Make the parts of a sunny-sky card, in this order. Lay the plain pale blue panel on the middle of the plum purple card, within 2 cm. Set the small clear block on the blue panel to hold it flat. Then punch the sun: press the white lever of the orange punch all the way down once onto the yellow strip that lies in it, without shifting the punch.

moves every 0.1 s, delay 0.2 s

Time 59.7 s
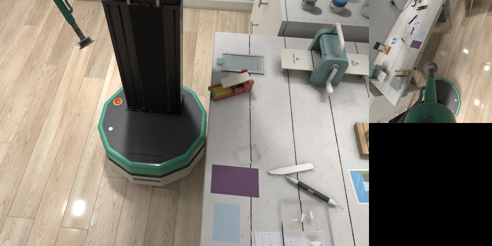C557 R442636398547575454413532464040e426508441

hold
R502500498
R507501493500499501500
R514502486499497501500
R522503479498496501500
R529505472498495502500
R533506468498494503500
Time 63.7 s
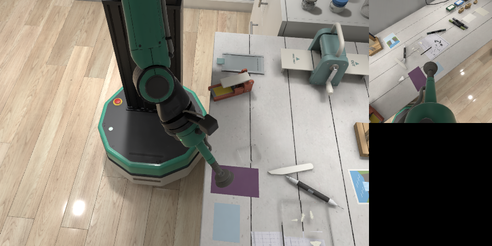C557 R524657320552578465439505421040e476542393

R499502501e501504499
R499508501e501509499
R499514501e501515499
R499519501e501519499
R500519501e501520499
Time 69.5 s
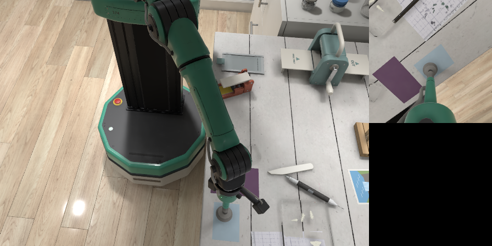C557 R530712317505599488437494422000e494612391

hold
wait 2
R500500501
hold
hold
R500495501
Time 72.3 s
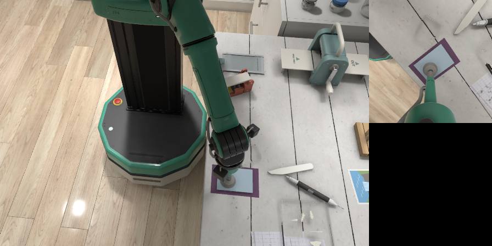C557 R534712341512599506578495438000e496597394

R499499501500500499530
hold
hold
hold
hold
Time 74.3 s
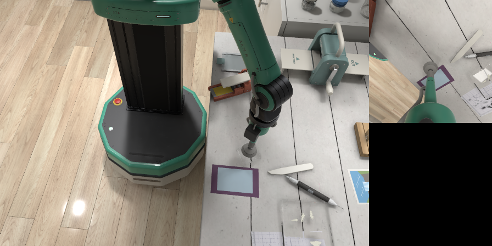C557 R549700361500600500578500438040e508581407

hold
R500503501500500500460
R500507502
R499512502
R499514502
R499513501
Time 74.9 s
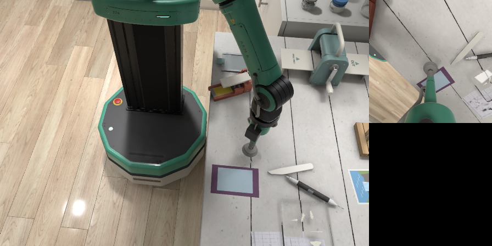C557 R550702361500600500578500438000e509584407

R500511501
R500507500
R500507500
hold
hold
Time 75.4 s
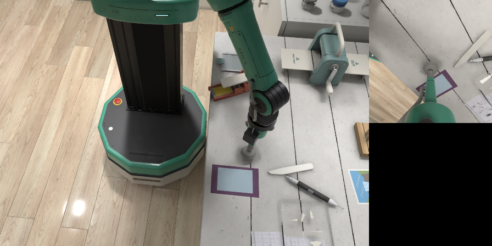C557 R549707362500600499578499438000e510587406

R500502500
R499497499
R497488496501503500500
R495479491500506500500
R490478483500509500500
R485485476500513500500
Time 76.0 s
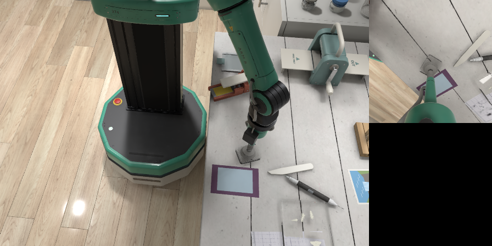C557 R549704360500600500576500435000e508584406

R484494471500515500500
R483503470500515501500
R485510474500512501500
R489515480500509500500
R493517488499505500500
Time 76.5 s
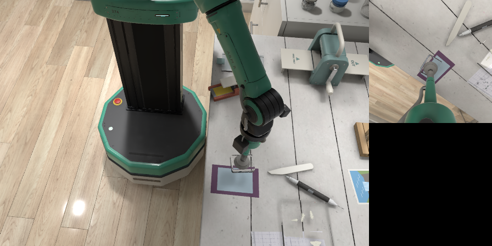C557 R541700347500600500558500419000e503589400

R497515494499502500500
R499510497
R500506498
R500502499
hold
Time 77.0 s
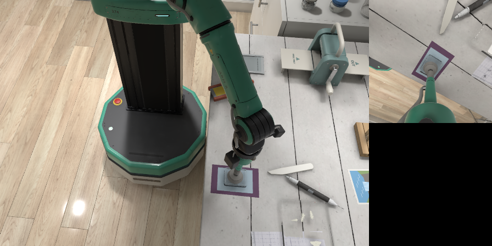C557 R538707342500600500552500415000e502595397

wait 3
R500501499
R500502498
hold
R500502498
hold
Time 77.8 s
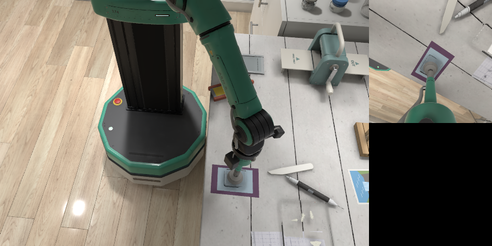C557 R538707342500600500553500415000e502595397

hold
R500502499501500500530
hold
hold
hold
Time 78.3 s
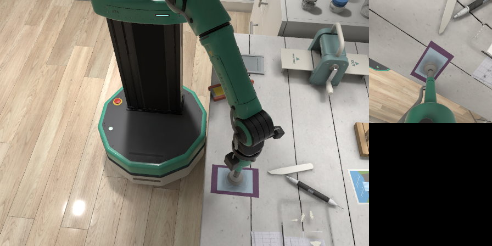C557 R538707342500600500553500415000e502596397

hold
R498497502
R498496502
R499493502
R499489503499500500500
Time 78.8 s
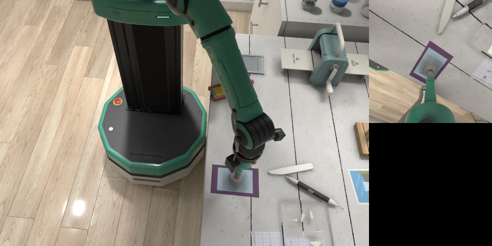C557 R538707341500600500553500415040e502595397

R499483507497500498500
R499477514494500496500
R499474522490500494500
R498476530488500492500
R497478536487500490500
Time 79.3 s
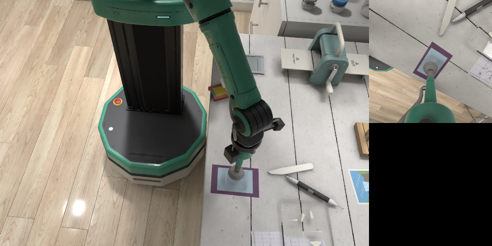C557 R538699346504600493552492415040e500578403

R497480538487500489500
R497483538489500490500
R497487538491500492500
R497489540493500491500
R498489546494499490500
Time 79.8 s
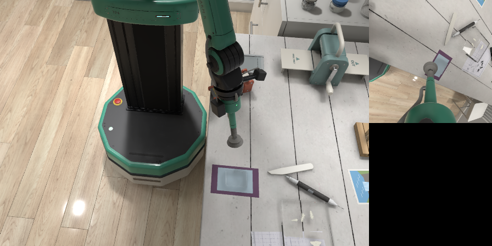C557 R537689365523593471548463420040e495557420

R498491550497499492500
R497495550502499496500
R498499549507499501500
R498502549511499505500
R497503549513499508500
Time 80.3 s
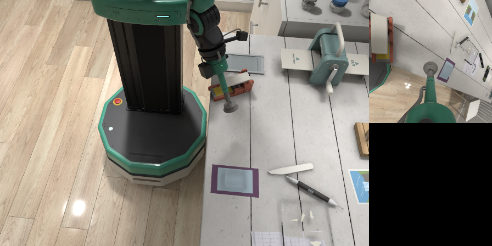C557 R536685391534588467544454423040e493549433

R497503548513499510500
R497503544511499509500
R499503535509499508500
R500502525506500506500
R500500514503500503500
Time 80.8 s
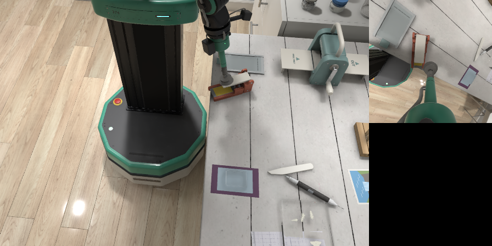C557 R534687416520597487550478416040e496546441

hold
R499500501
hold
hold
hold
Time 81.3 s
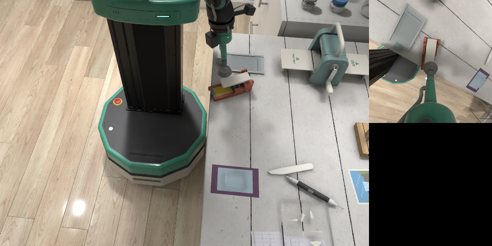C557 R534687422516598491551484416040e497546442

hold
R499499500
hold
R498498500
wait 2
R499500500
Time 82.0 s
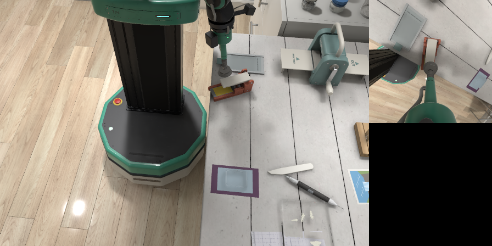C557 R534687422516598491551484416040e497546442

hold
R500503500501500502500
R500507500503500504500
R501512500505500507500
R502518500506500510500
R502522499504500508500
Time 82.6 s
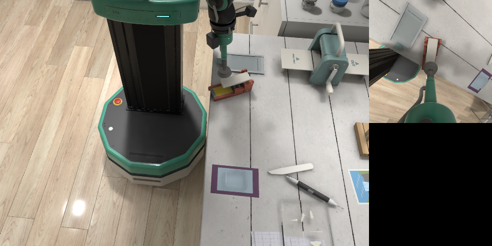C557 R534689422511599494552489415040e500549440

R501524500503500505500
R499524500
R498523500500500501500
R496520500
R496518500
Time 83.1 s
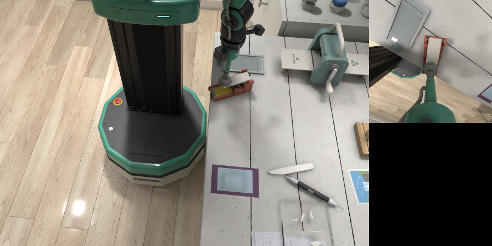C557 R535702422500600500552500415040e511560435

R496516500
R496515501
R495517501
R496511501
R496510501
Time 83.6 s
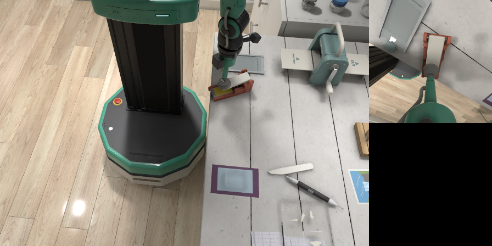C557 R534708422501600499553499415040e513564433

hold
hold
R496506501
R497501501
R499492501
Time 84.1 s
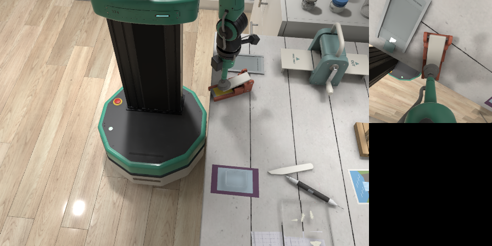C557 R534709422502600500552499415040e513564433

R500481501
R502471500499500500500
R501464500499500498500
R501458499498500495500
R500453499496500492500
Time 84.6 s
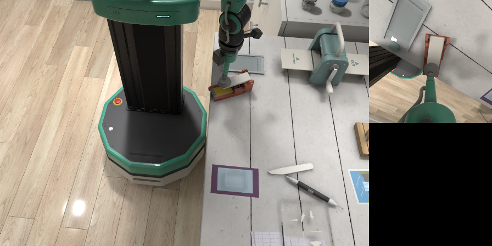C557 R535699422501600499552499415040e507555437

R500452499494500490500
R500455500494500490500
R500466500495500492500
R500479499497500494500
R500491499
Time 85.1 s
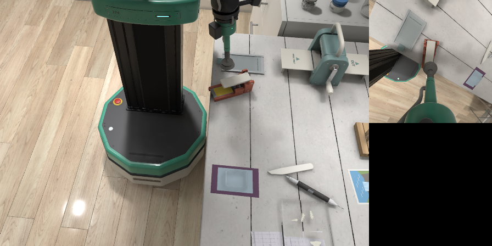C557 R535674422518598490551482416040e486539449

R499498499
hold
hold
hold
hold
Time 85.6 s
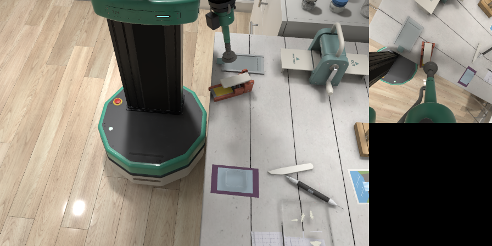C557 R535671422521597489550479416040e483538450

hold
hold
hold
hold
R499499500
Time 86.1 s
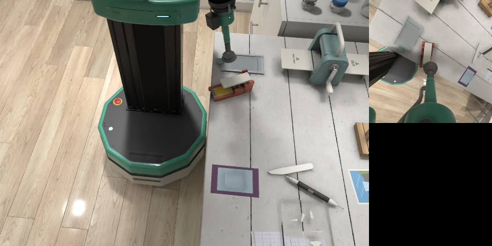C557 R535671422521597489550479416040e483538450

hold
hold
hold
hold
hold
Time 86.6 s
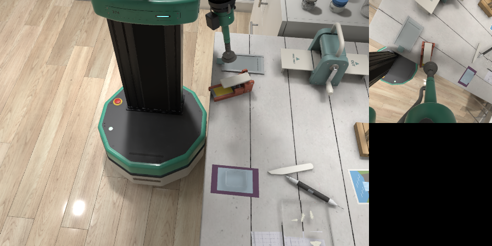C557 R535671422521597489550479416040e483538450

done
